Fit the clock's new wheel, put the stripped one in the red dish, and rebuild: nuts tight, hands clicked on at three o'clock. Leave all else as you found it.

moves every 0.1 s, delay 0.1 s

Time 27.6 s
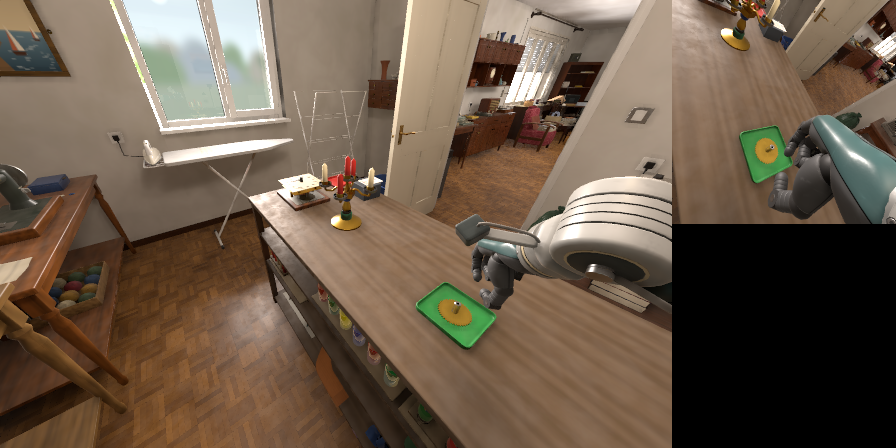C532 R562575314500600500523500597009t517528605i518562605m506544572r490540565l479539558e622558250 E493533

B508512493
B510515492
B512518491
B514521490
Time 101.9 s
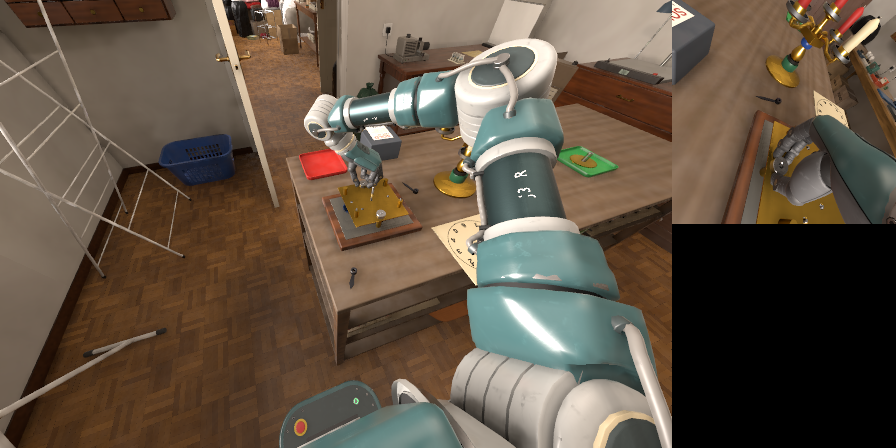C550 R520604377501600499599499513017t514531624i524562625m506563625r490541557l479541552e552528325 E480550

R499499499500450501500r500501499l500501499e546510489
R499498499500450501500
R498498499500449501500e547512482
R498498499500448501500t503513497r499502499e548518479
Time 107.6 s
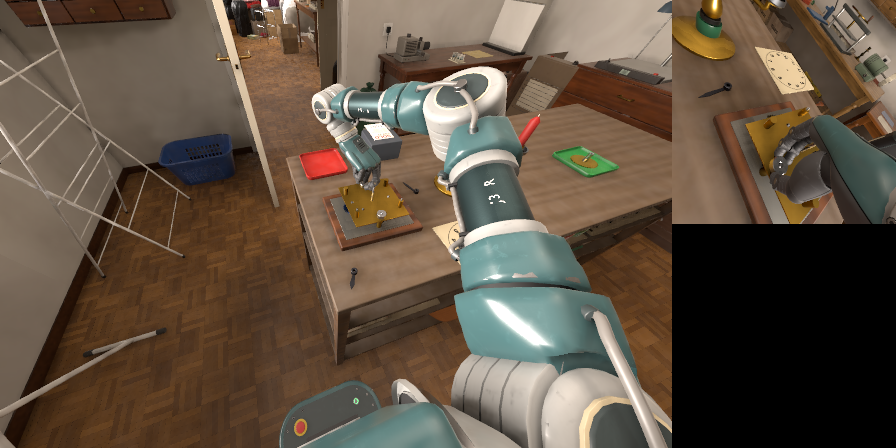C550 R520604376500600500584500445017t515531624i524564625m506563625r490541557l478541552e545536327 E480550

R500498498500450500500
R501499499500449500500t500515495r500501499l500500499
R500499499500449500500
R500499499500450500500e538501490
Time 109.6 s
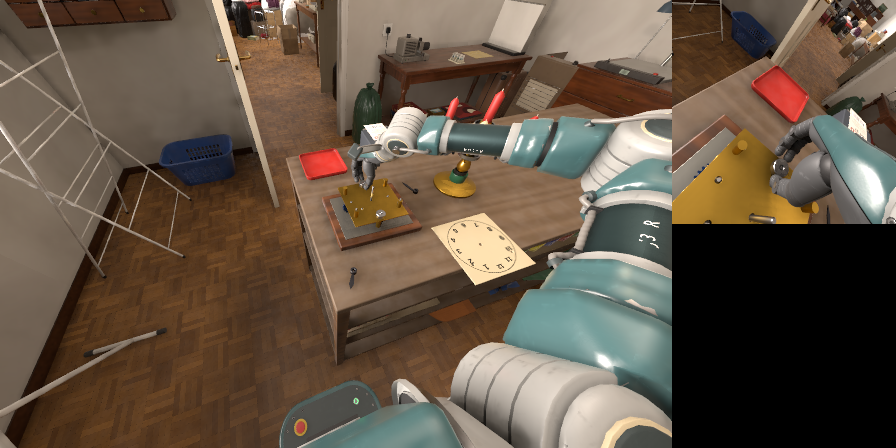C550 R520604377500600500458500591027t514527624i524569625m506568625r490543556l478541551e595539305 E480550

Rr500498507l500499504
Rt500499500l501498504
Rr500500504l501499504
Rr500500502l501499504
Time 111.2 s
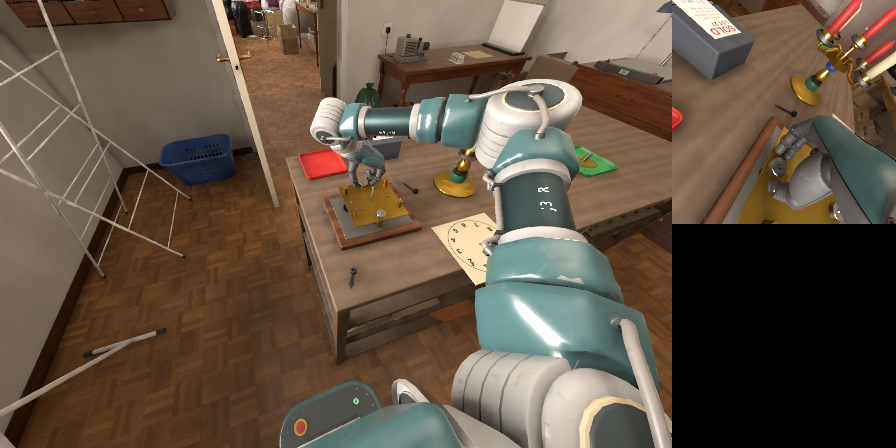C550 R520604377500600499599500515032t515523624i524570625m506571625r490540566l479539559e560537325 E480550

R499499498501553499500e462497508
R500500499500553499500
R500501499500553500500t500502500i500498500m500497500
R501502499500554500500t500505500i500496500m500495500e480515504
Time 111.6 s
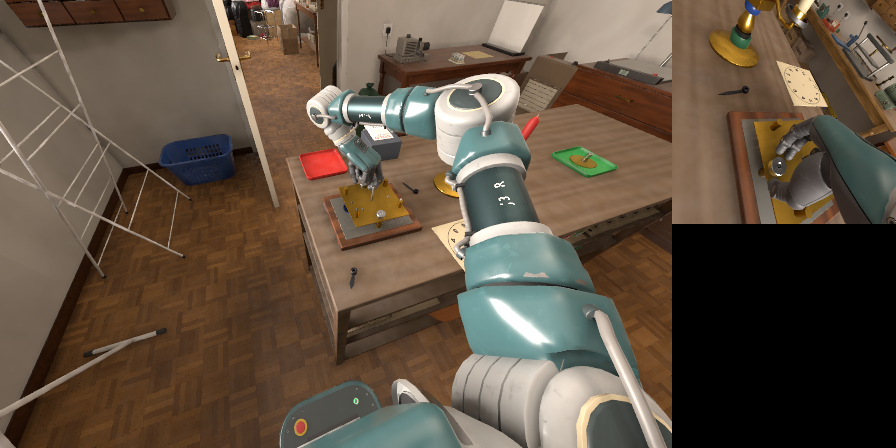C550 R520604377501600499586499449032t515523624i524570625m506570625r490540566l479539559e549537327 E480550

R501501498500551499500i500496500m500495500e480506503
R499500498501534499500t500505500i500495500m500495500
R498499498501513500500t500504500i500496500m500495500
Rt500504500i500495500m500495500
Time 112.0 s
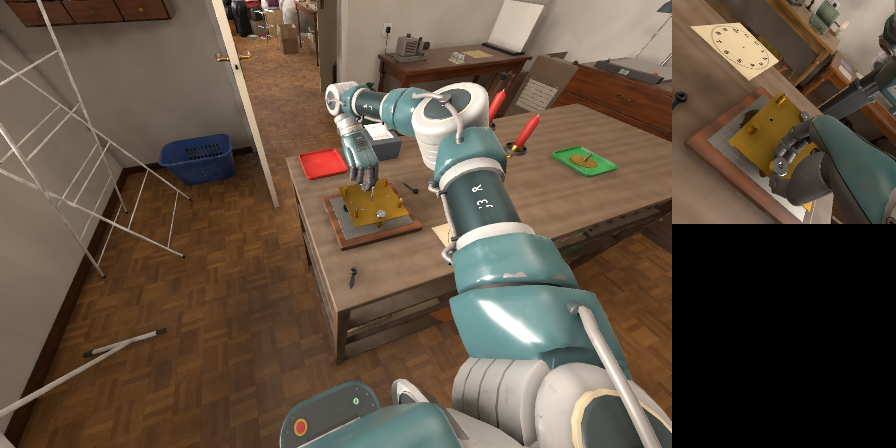C550 R520604376501600500542499409021t515528624i524565625m506564625r490540566l479539559e543541328 E480550

Rt500499500i500495500m500495500
Rt501504499i500499500m500498499
R500500499t501510498i499497499m500497498r500500498l500501499
R500500500500498500500t501516496i499495498m500495497r500500497l500500497
R500499499500483500500i499494498m500494497r500500497l501500497
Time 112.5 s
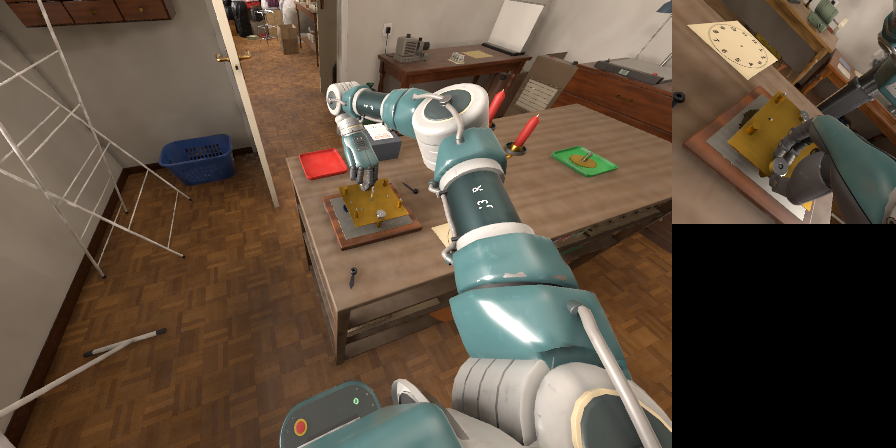C550 R520604377501600499542499409018t515530625i524563626m506562625r490540565l479539559e543541329 E480550

R500498499500466500500t501515496i499492498m500492497r500500497l501500497
R500498499500457500500r500500497
R500497499500455500500r500500497l500500498
R500498499500453500500m500491497r500500497l500500498e514481494
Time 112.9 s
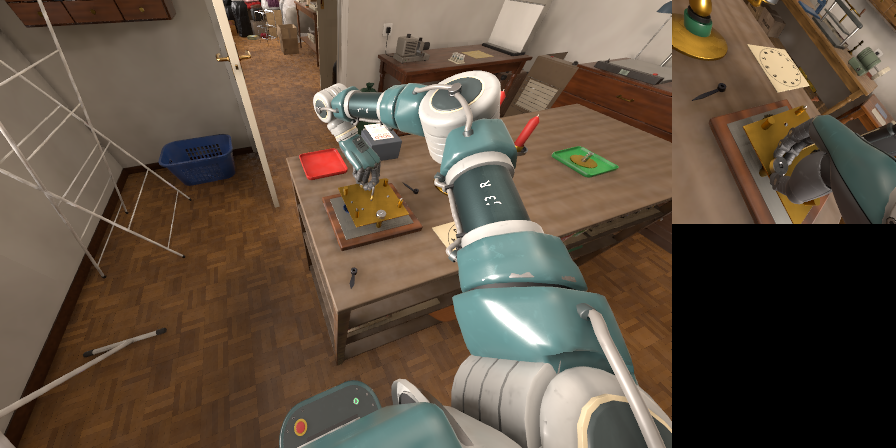C550 R520604377501600499585499447017t515531625i524562626m506562626r490540561l479539555e546535327 E480550

R500499499500451501500
R500499499500449501500r500501497l500501498
R500499499500449501500
R499500499500450500500e534495490
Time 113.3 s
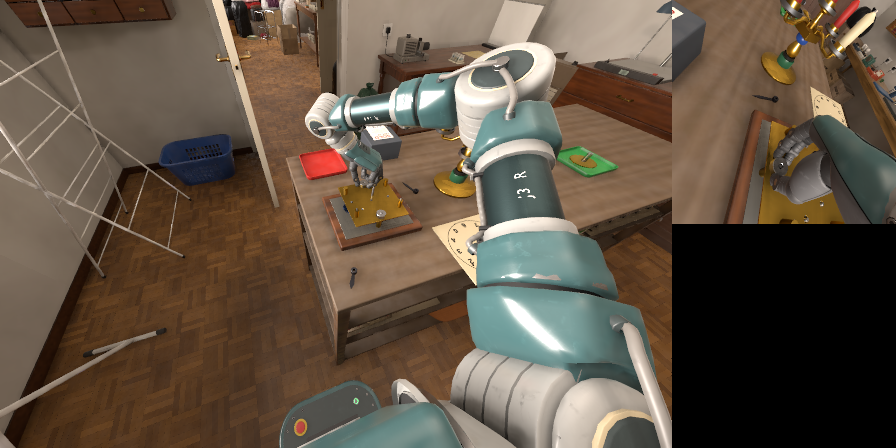C550 R521604377500600499600500508017t514530625i524562626m506561626r490541558l479540553e553529325 E480550

R499500499500451500500t502515495r499501499l500501499e542507489
R499499499500450501500
R499499499500450501500
R498499499500449501500m499493497r500501499l500501499e548516480
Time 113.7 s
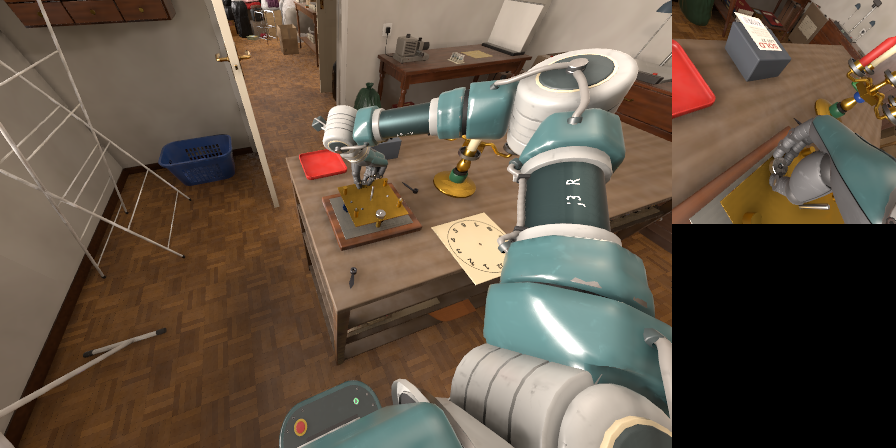C550 R520604377500600499568501573017t515530624i524562626m506561626r490542557l478541552e569529320 E480550

R498498499500448501500
R499498498501448501500
R499497498501450500500
R498497498500456500500
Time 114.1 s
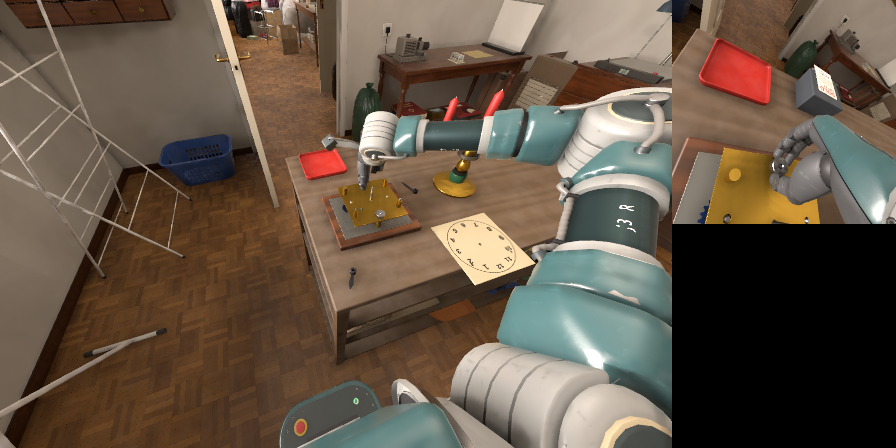C550 R520604377501600499500501600016t515530624i524562626m505561626r490542556l478542551e587535310 E480550

R498498499500464501500t501512497i499494498m500494498r500501500
R498498499501478501500t500505499i500498499m500498499
R499498498501491501500t500499500i500501500m500501500r500499500
R499499498500498500500i500502500r500499500
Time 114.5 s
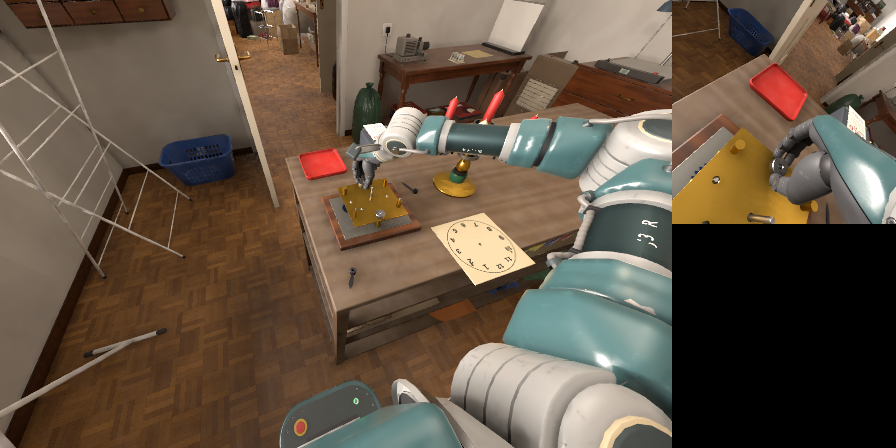C550 R520604377501600500458500591018t515529625i524563626m505562626r490543556l478542551e595539305 E480550

Rt500499500i500502501m500502500
Rt500498500i500503500m500502500
Rt500496500i500506500m500506500r500500501l500500501
Rt500494499i500506499m501509499r500500503l500498504
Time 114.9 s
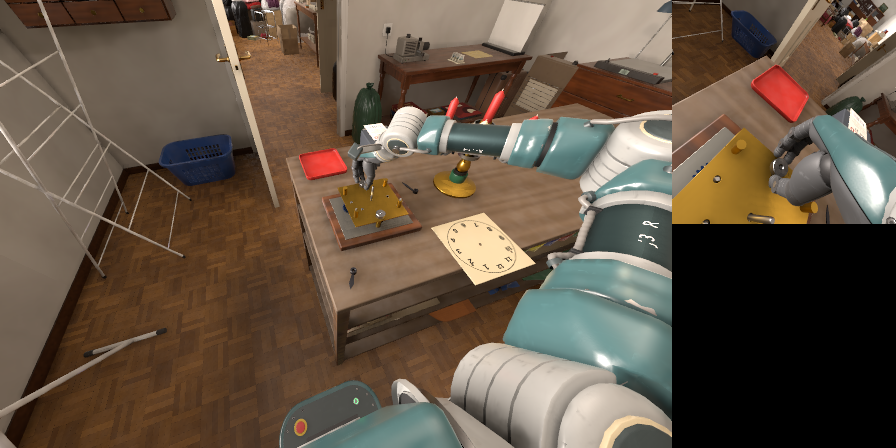C550 R520604377501600500458501591023t515527625i524565626m505564626r490542556l478542551e595539305 E480550

Rt500497500m501506500r500499504l501497504
Rm501502500r500498507l500499504
Rr500499505l501500502
R499498499r500500504l500500502
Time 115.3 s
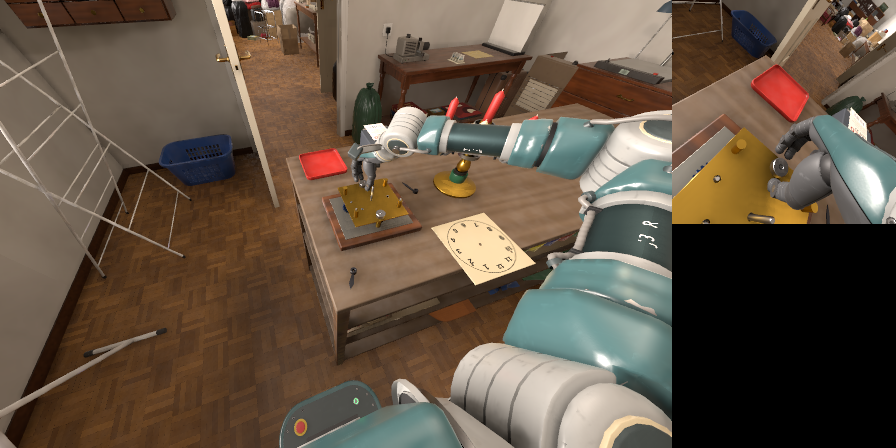C550 R520604377501600500458501591033t515523625i524571625m506571626r490540563l478540556e595539305 E480550

R499498499500502500500r500500502
R499497499500516500500r500500502l500500502e497505504
R499498498500533499500e491508510
R499498498500545499500l501500502
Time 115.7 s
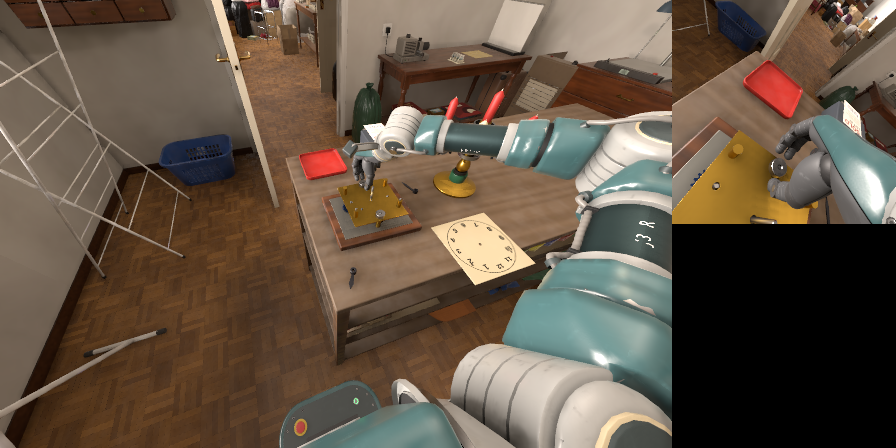C550 R520604377501600499480501598033t515523625i524571625m506571626r490540566l478540558e593541307 E480550

R499498499501550499500
R499498500501553499500
R499500499500554499500l500500501
R500500499500554499500e454490524
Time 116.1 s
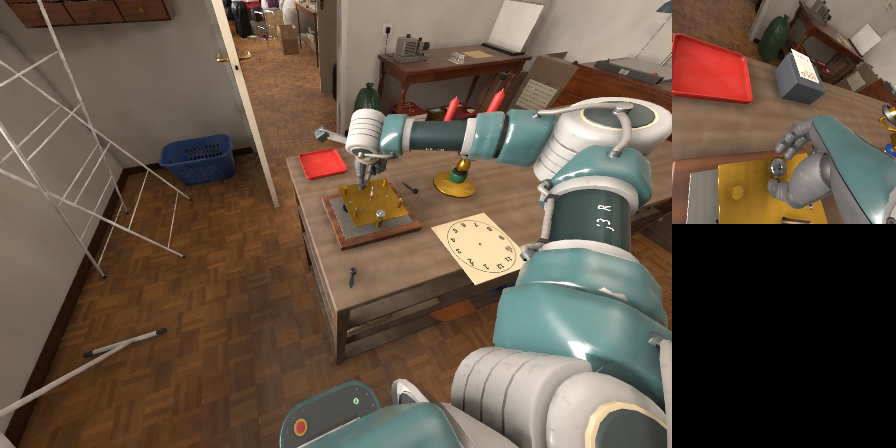C550 R520603377500600499544501590033t515523625i524571625m506571626r490540566l479539559e584539314 E480550

R500500499500554499500
R500499499500555499500
R500500498500554499500e457500515
R500500498500554499500e457496512
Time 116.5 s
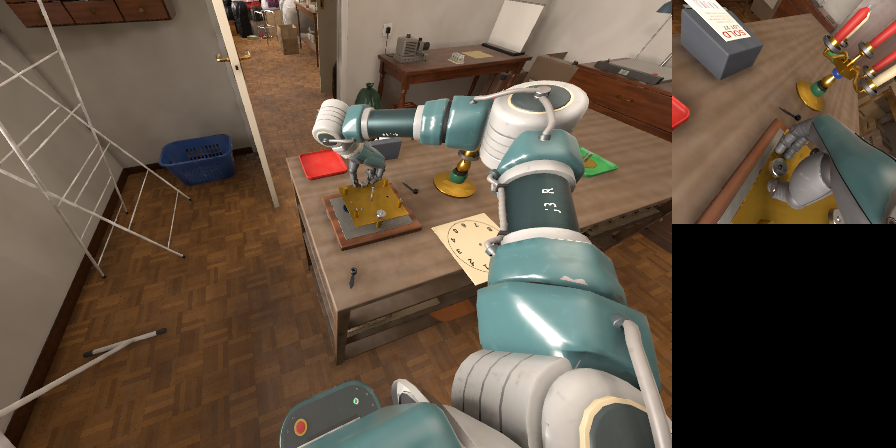C550 R520604377500600499595500532033t515523625i524571625m506571626r490540566l479539560e566538323 E480550

R499499498500554499500e459496509
R499500499500554499500
R500500500500553499500e472514506
R501502499500553500500t500506499i500496500m500494499e478515505
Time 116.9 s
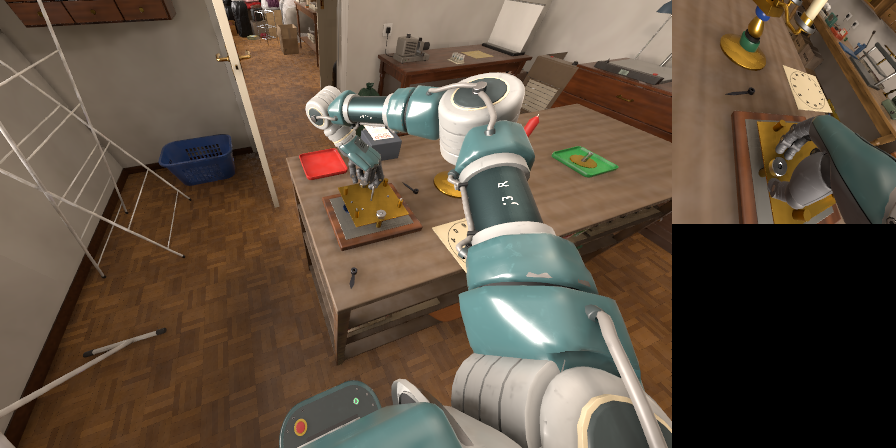C550 R520604377501600499585499447033t515523625i524571625m506571626r490540566l479539560e547539328 E480550

R500502498501553500500e480508504
R499501498501542499500t500505500i500496500m500494500
R499499499500521500500t500503500i500496500m500495500
Rt500503500i500496500m500501500
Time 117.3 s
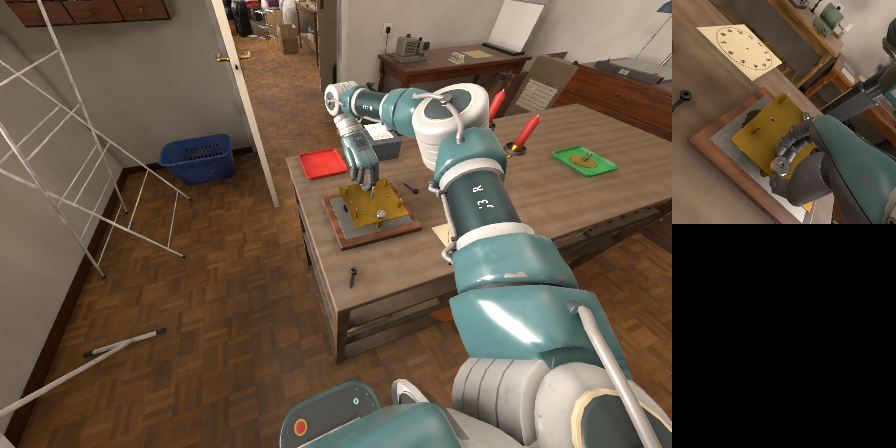C550 R520604377501600499543499410022t515529624i524566625m506565625r490540566l479539560e543541328 E480550

Rt500504500i500495500m500501500
Rt500499500i500495500
Rt500502499i499499499m500497499
Rt501508497i499497498m500494498r500500498l500500498
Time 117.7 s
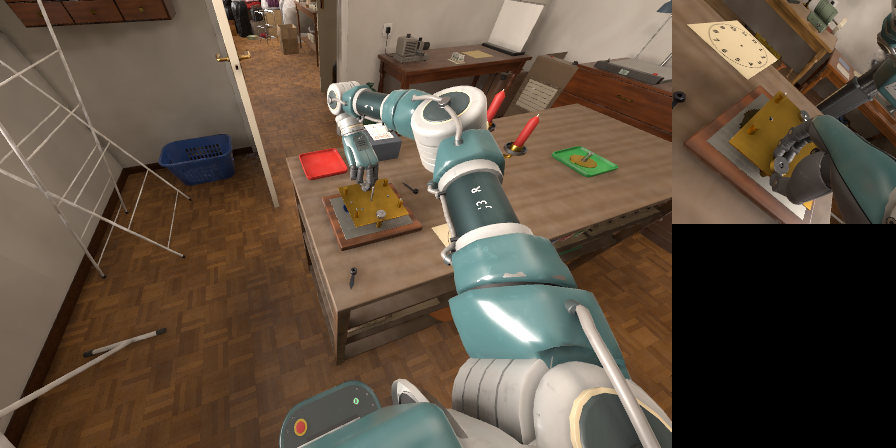C550 R520604377500600499542499409020t515529624i524563626m506566626r490540566l479539560e542542329 E480550

R500499498501490500500t501513497i499496498m500493498r500500497
R500498498500472500500t501509498m500496499l501500497e499488498
R500497498500459500500r500500497
R499497498500455500500r500500497l501501498
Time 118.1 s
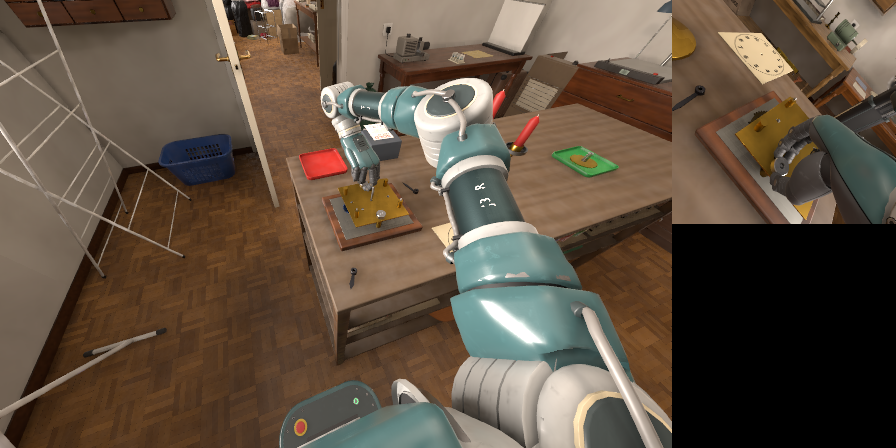C550 R520605377500600499564499423018t515530624i524563625m507564625r490540563l479539557e543539328 E480550

R500498498500454500500t500510497m499495498r500500497l500500498
R500498498500452500500t500512497i499495499m499494498r500500497l500500498
R500498498500450500500t500513496l500500498
R500499498500449500500i499495499r500501497l500501498e525483490
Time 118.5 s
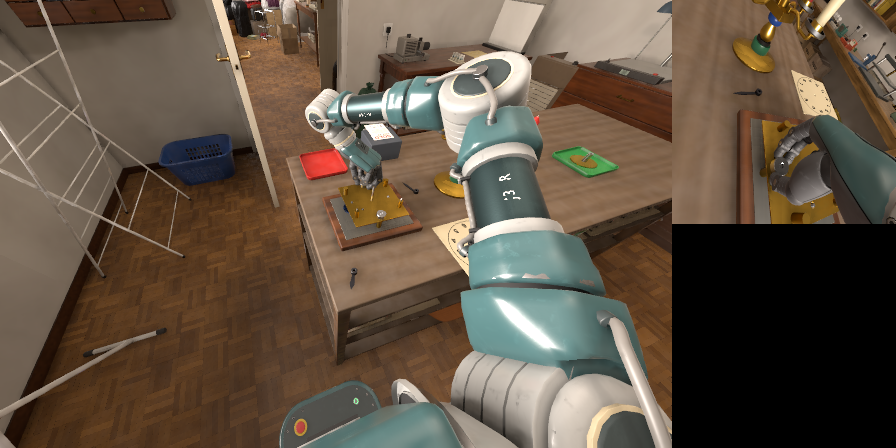C550 R521604377501600499598499482018t515530624i524563625m506563625r490540560l479540554e549532326 E480550

R500499498500450501500l500501498e533492490
R500499498500451501500l500501498e541505490
R500499499500451501500i499494498r499501499e544512489
R500499499500450500500
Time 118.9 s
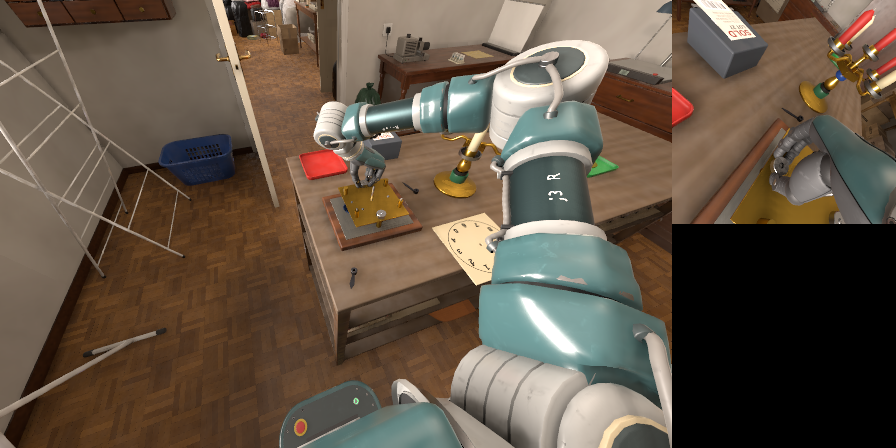C550 R520604377501600499585500553017t516531624i524563625m506563625r490541557l478541552e563528322 E480550

R499499499500449501500e546511481
R499498499500448501500t499513496r500501499l500501499e548518478
R500498499500448501500
R500497499500450501500
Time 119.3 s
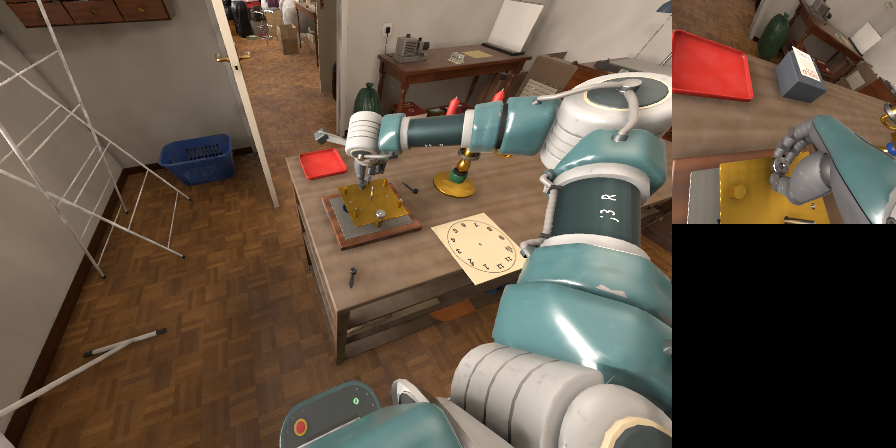C550 R520604377501600499526501597017t515531624i524563625m505563625r490542556l478542551e581533314 E480550

R500497499500454501500
R500498499500460501500
R499498500501472502500t500506498i500497499m500497498
R499498500500487502500t501500500i500499500m500499500
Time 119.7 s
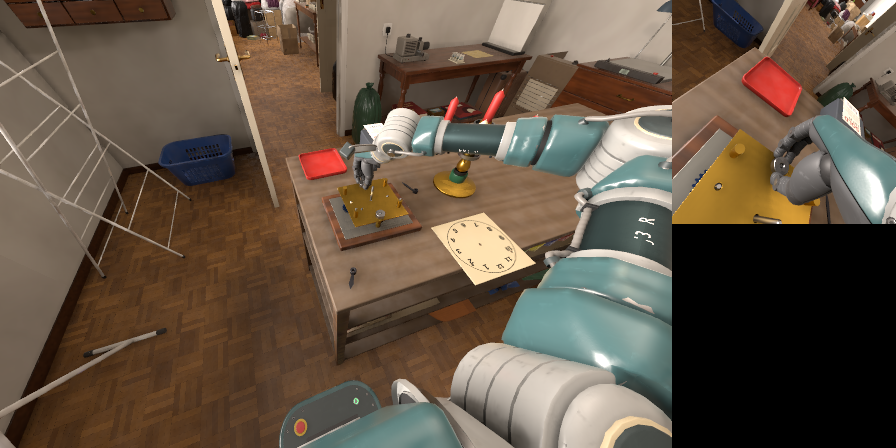C550 R520604376502600499463501593017t515531624i524563625m505564625r490542556l478542551e593538306 E480550

Rt500499500i500501500m500501500
R499498499500500500500t500499500i500502500m500502500
Rt500499500i500503500m500503500
R500500499t500498500i500504500m500503500
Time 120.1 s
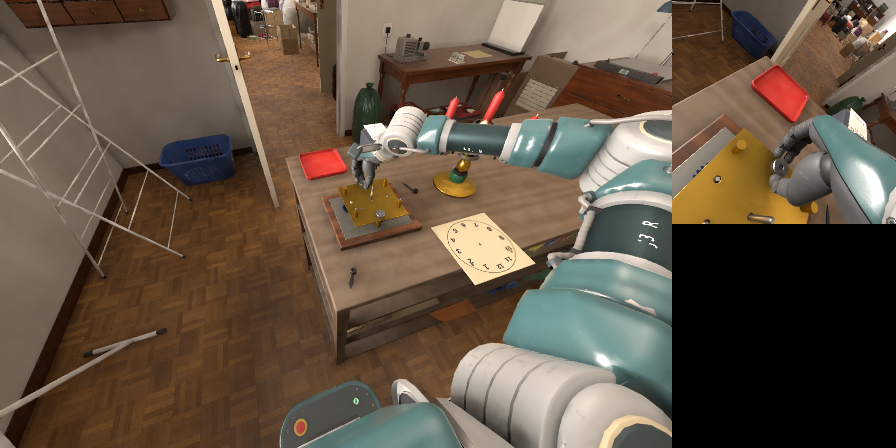C550 R520604377501600500457501590022t515528624i524564625m505565625r490542556l478542551e595539305 E480550

Rt500495500i500505500m500505500r500500503l500498503
Ri500504500r500499504l500499503
Rm501503500r500498507l501498506
Rl501500504
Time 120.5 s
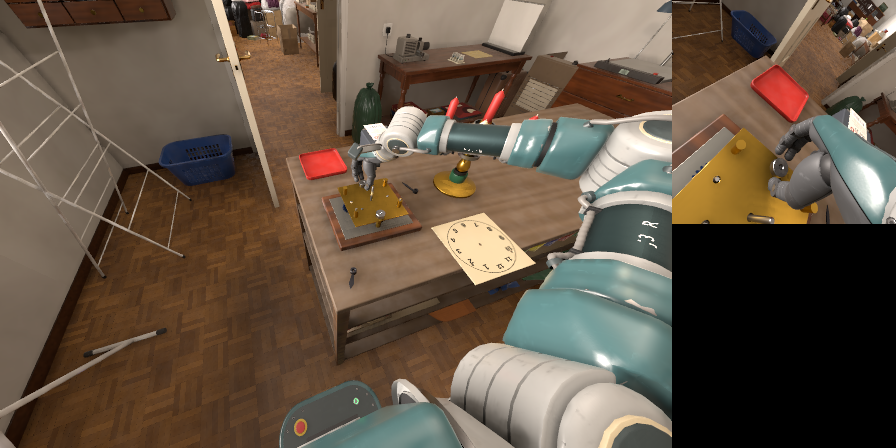C550 R520604377501600500458501591032t515523624i524569625m506570625r490541560l478540554e595539305 E480550

Ri500501500r500500504l500500503
R500498498r500500502l500500502
R499497498500509500500r500500502
R499497499500527500500e493507508
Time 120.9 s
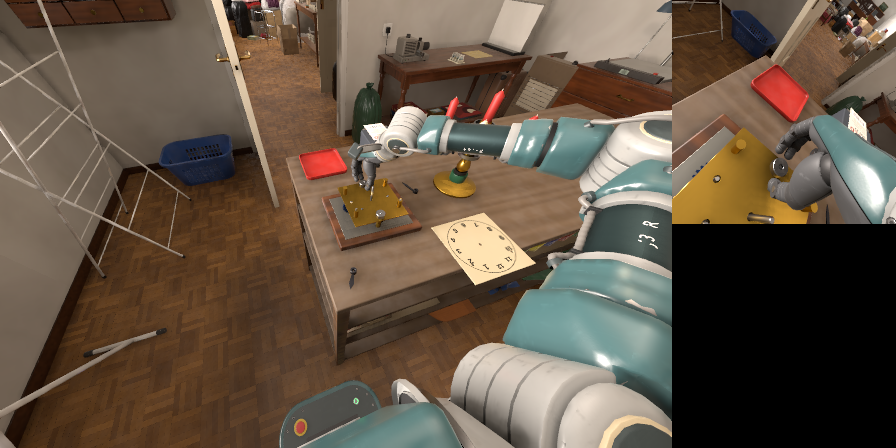C550 R520604377501600499459501591033t515523624i524570625m506571625r490541564l478540558e595539305 E480550

R499498499500541499500r500500501l500499501
R499499499500549499500r500500501
R499498499501552499500
R499499499501554499500l501500501
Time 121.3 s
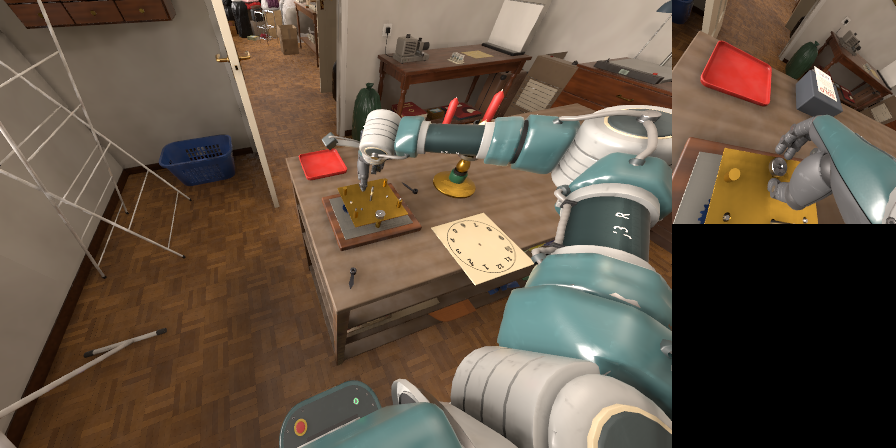C550 R520603377500600499518501598033t515523624i524570625m506571625r490540566l478539559e589540310 E480550

R500500499500554499500e455492525
R500500499500554499500
R500499499500554499500
R499500498499554499500e456502517
